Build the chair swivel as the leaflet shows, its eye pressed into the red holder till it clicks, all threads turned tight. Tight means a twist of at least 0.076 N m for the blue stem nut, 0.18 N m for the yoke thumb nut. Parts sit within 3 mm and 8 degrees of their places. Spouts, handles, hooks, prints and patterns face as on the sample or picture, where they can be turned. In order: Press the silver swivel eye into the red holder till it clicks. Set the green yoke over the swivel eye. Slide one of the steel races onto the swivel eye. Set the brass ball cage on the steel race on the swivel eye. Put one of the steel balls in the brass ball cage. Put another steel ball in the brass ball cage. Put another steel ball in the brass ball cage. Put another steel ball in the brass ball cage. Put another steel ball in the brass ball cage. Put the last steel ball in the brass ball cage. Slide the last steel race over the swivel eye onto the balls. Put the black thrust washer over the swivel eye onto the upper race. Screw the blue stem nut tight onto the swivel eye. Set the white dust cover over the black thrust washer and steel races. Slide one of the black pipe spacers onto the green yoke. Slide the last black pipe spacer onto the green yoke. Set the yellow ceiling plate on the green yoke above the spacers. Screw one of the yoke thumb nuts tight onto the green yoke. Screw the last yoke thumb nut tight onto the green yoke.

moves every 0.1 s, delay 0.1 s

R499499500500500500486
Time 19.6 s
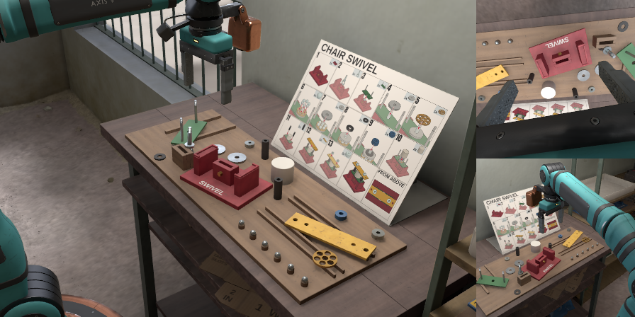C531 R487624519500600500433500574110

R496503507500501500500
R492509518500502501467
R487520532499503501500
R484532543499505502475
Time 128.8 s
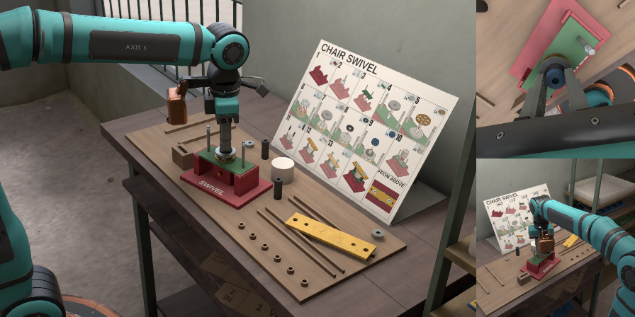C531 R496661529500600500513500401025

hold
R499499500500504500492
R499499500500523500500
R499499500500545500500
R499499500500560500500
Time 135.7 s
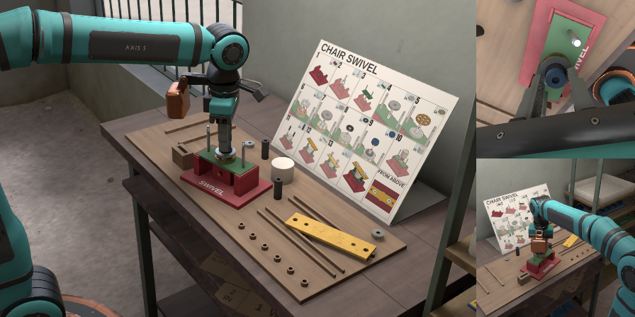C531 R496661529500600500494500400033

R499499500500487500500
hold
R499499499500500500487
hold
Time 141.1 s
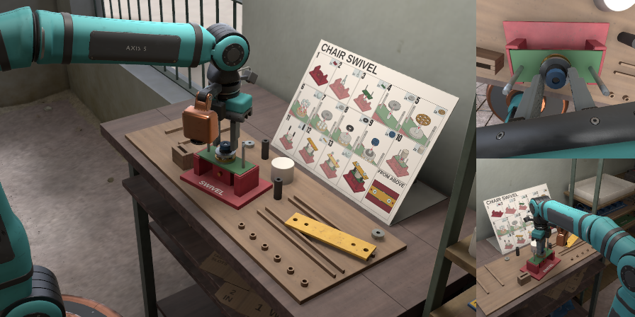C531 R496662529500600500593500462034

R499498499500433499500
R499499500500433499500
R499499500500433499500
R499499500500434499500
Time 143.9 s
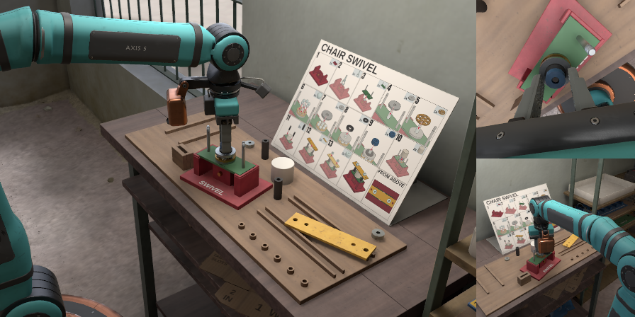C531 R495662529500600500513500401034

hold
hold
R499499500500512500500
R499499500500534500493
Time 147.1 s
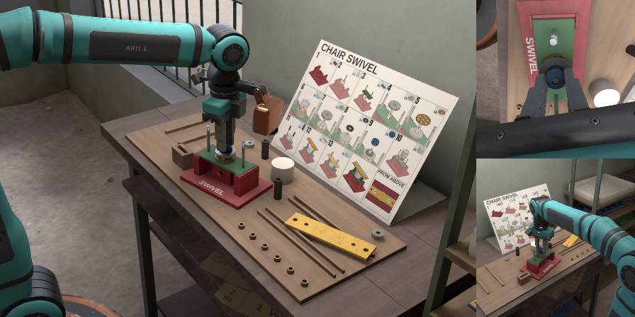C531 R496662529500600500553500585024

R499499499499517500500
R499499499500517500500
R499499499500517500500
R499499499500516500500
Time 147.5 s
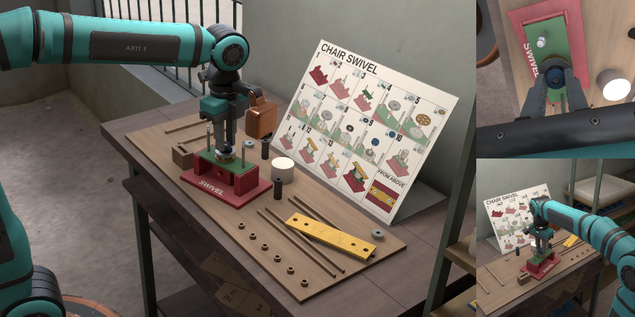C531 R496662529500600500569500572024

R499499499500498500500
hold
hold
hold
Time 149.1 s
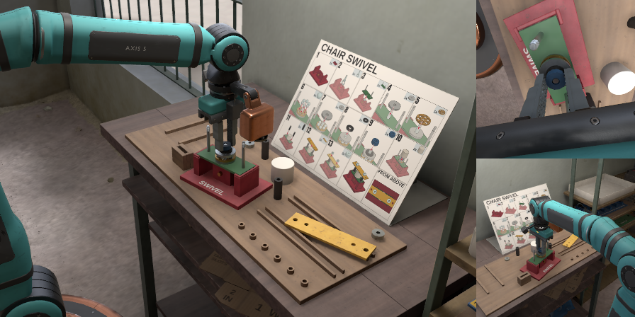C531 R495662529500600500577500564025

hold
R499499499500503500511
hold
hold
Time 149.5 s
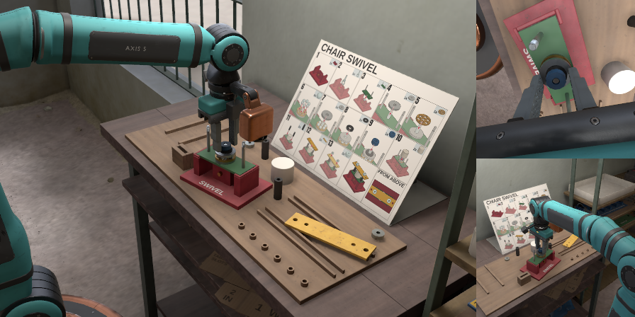C531 R495662529500600500577500563036

hold
R500491500
R501477500500499500500
R507462501500493500505
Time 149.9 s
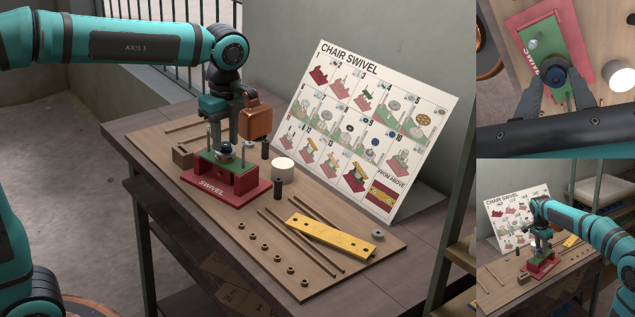C531 R496661529500600500578500562036

R516453502500483500500
R528464504500472500508
R538488506500463500500
R544516507500457500508
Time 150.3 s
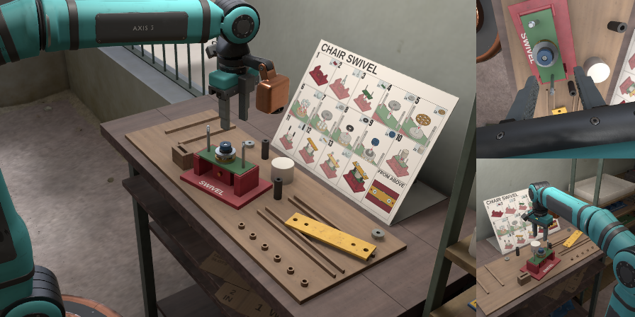C531 R502647530500600500562500578048

R547536508500454499500
R546545507500455499507
R544548506500457499500
R537545505500464499503
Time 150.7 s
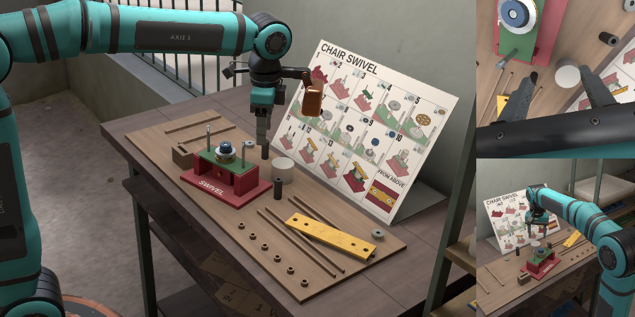C531 R521661533500600500505500600063

R527537504500473499500
R515525503500483499500
R506512501
hold
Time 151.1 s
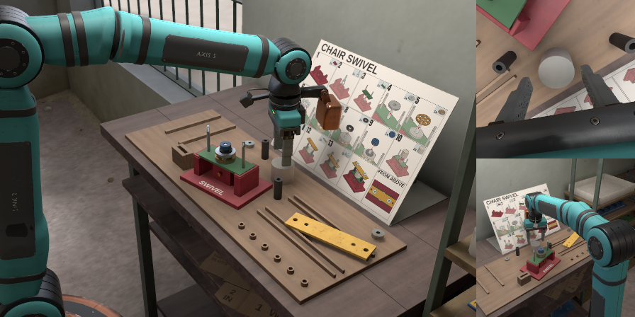C531 R529672534500600500479500598066

R499499500500500500500
hold
hold
R499507500500500500497
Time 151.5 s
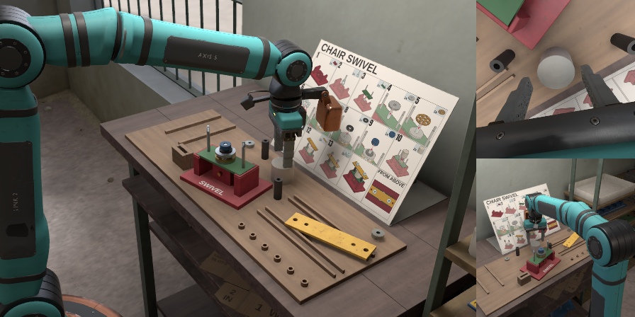C531 R529672534500600500479500598066

R499515500
R500520500
R500518500
R499511500
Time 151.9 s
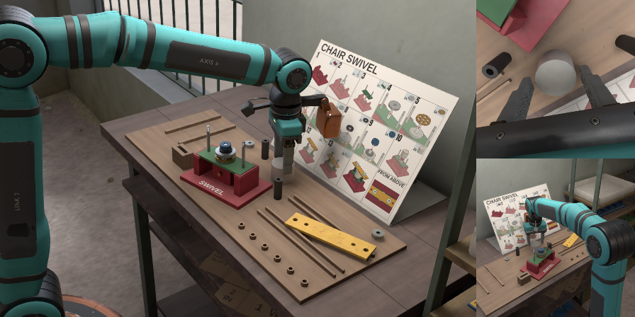C531 R529678534500600500479500598063

hold
R499500500
R499499500500500500487
hold
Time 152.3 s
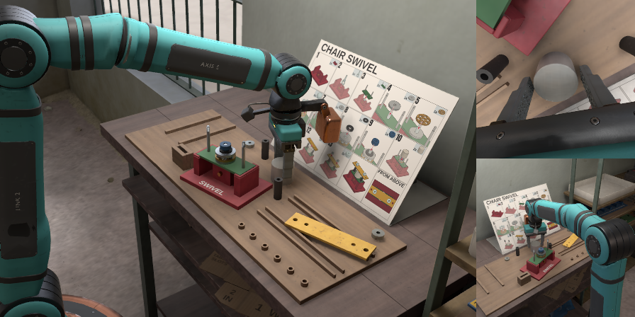C531 R529680534500600500479500598055

hold
hold
hold
R499499500500500499496
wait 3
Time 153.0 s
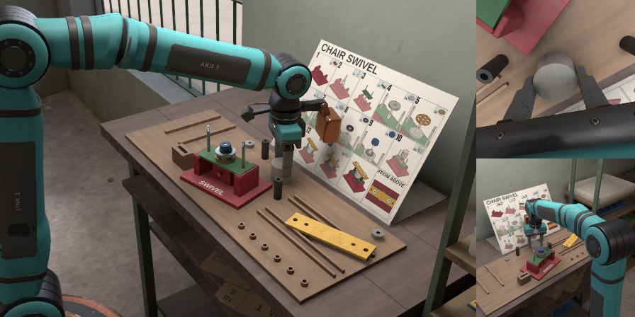C531 R529680534500600500479500598053

R494488499500499500500
R488475498500497500500
R478461496500495500500
R469453495500493500500
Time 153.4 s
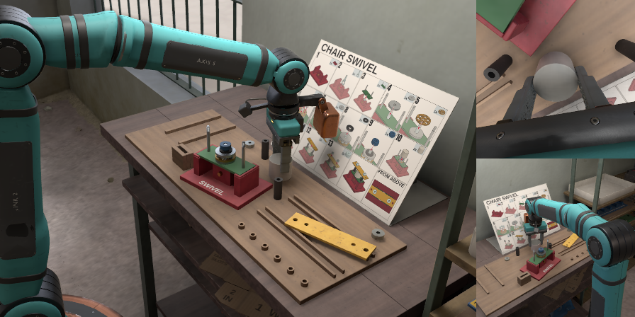C531 R527675534500600500477500597053

R462448494500491500500
R457445493500490500500
R454446492500489500500
R453451492500489501500
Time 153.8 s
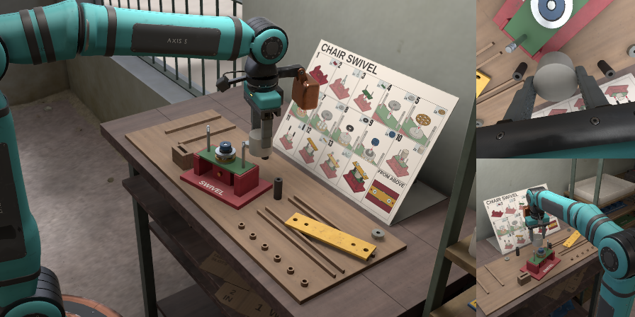C531 R514657532501600500466500594053

R454467492500489501500
R458486493500490501500
R470506495500493500500
R484516497500496500500
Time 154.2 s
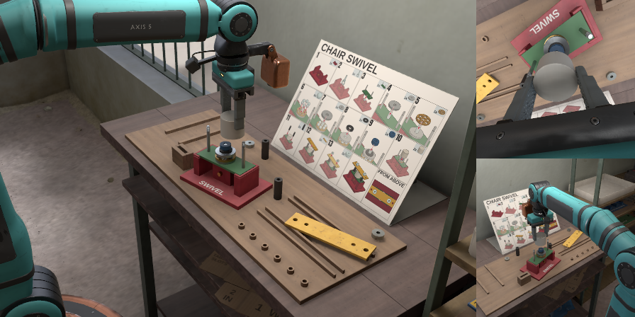C531 R497647529500600500453500589053

R494514499
hold
hold
R499499499
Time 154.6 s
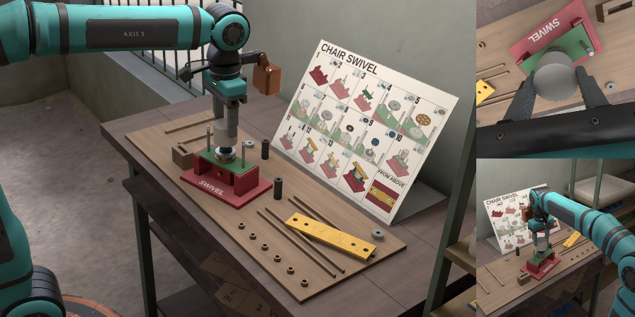C531 R496651529500600500452500588053

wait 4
R500499499
hold
hold
hold
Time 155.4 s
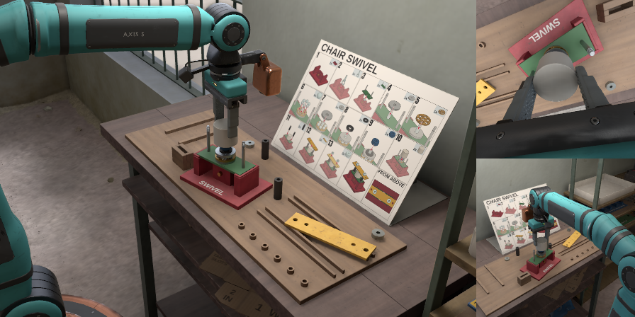C531 R496651529500600500452500588053

R499501500
R498504500
R498511500
R499518500
R500522500
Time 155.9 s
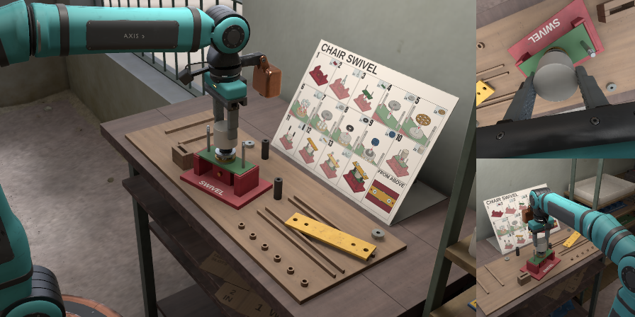C531 R496653529500600500452500588053

R500523500
R499518499
R499513499
hold
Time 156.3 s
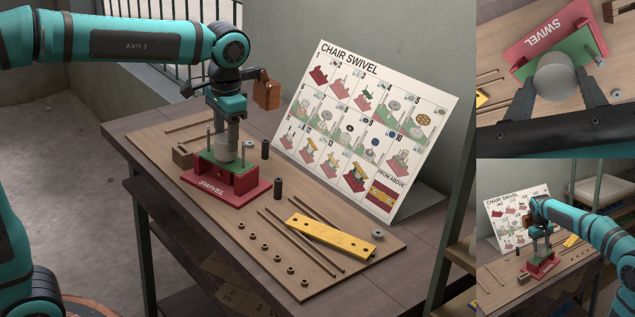C531 R496661529500600500452500588053

R499502500
hold
hold
R499499500500500500510
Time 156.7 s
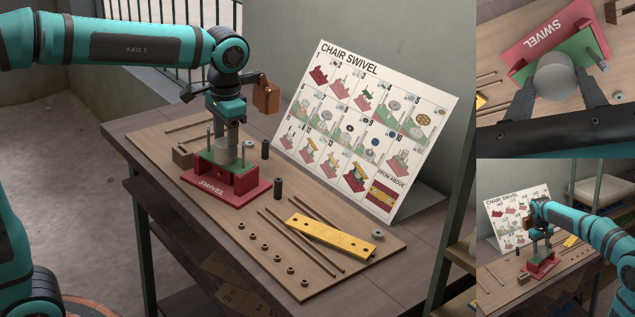C531 R496663529500600500452500588053

hold
hold
R499499499
R499492499
R499479499
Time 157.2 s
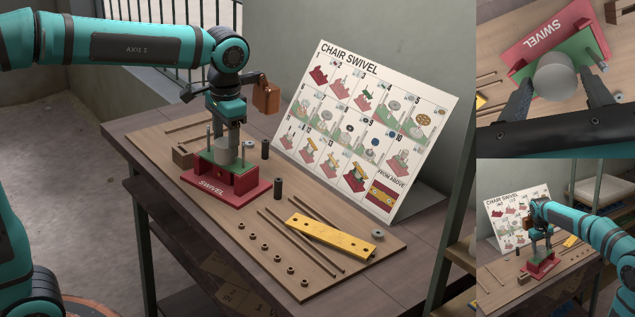C531 R496663529500600500452500588063

R502463498500500500497
R507451496
R520459490500501500489
R538485482
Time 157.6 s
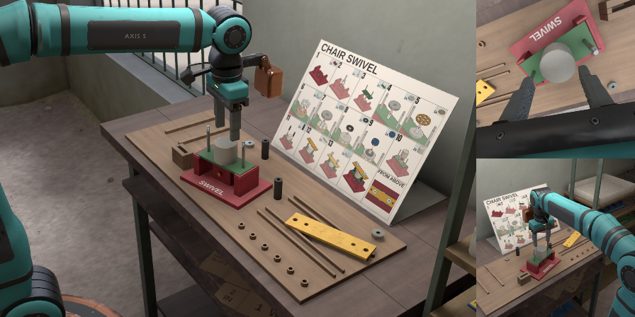C531 R497650528500600500452500588050

R551513476500501500489
R556532473500501500500
R550540475500501500494
R541544478
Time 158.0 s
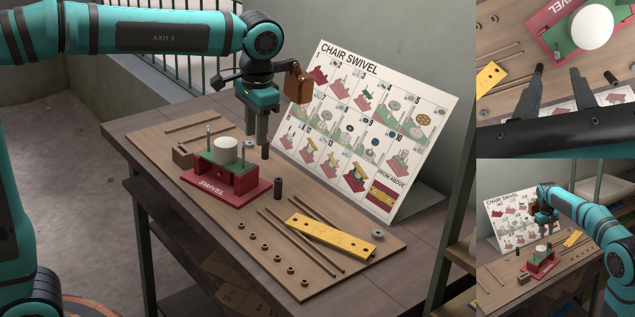C531 R515654520500600500454499589032

R529543484499501500500
R517537490
R507525496
R502512499500500499500
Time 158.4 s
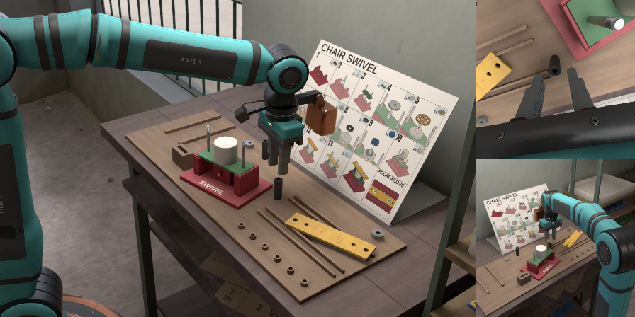C531 R525669515499600500455500589032

R499503500
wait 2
R499499500
R499500500500500500497
R499508500
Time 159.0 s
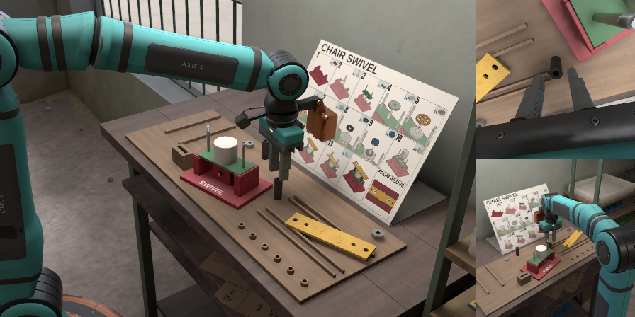C531 R525671515500600500455500589032

R499516500
R499521500
R499519500
R499512500
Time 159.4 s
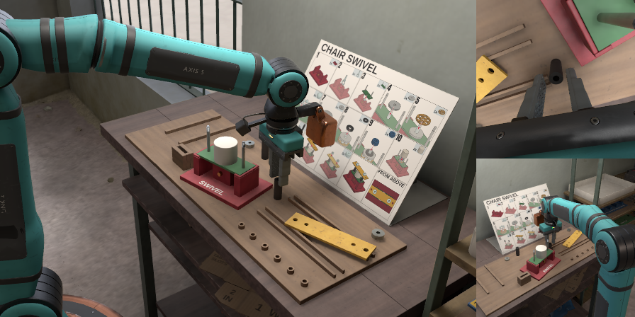C531 R525676515499600500455500589029

hold
hold
R499499500500500499484
hold
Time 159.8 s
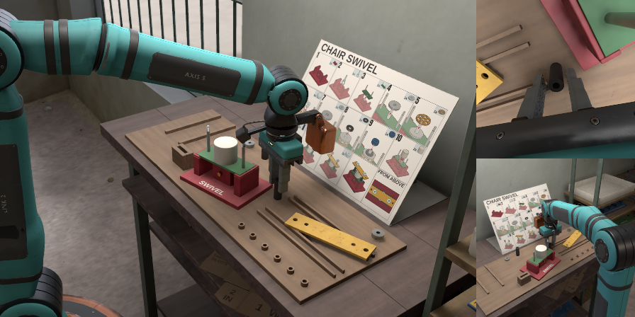C531 R525679515500600500455500589029

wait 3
R499499500500500500495
hold
hold
R498484500
R496468501500502500500
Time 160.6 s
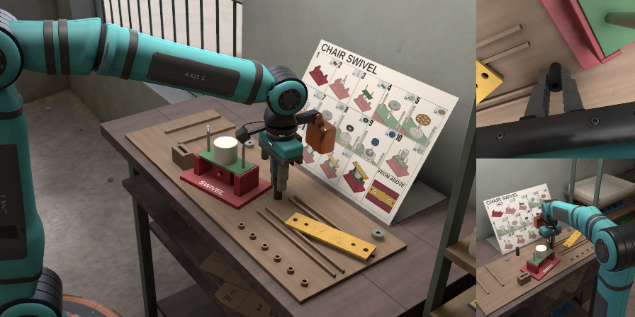C531 R525679515500600500455500589017

R491448502500506500500
R484437503500510500500
R476431506500517500500
R468431508500522500500
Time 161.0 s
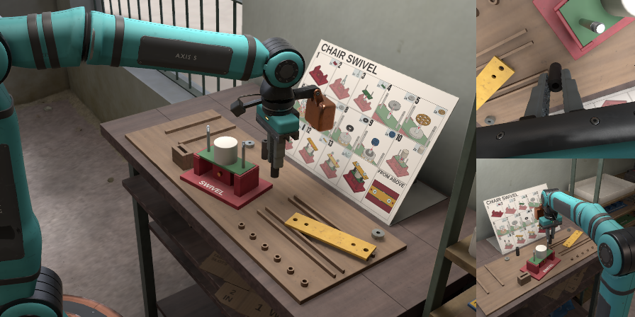C531 R522662516500600500462500593017

R461439510500528500500
R458452510500529500500
R467479508500523500500
R480502504500514501500
